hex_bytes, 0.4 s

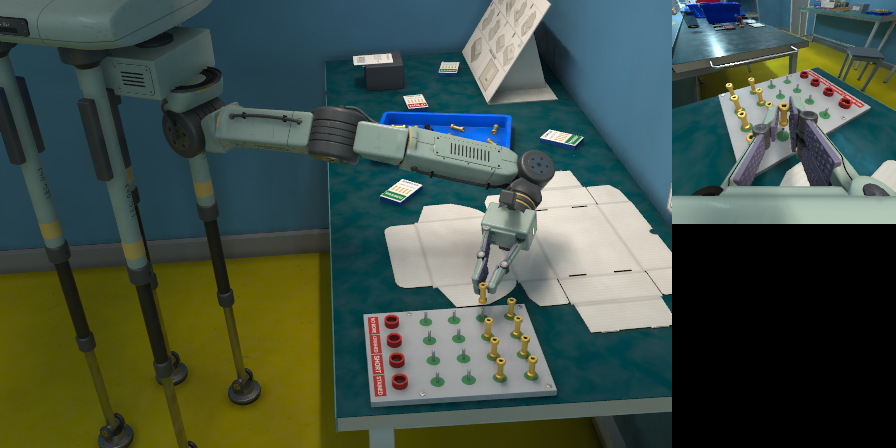R 202 760 1016, -45 35 -82, -88 0 48, 13. Base. Camera 839, -3 53 85, 100 7 0

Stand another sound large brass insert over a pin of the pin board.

7C27FC8357FE80E7FCEEB800800800
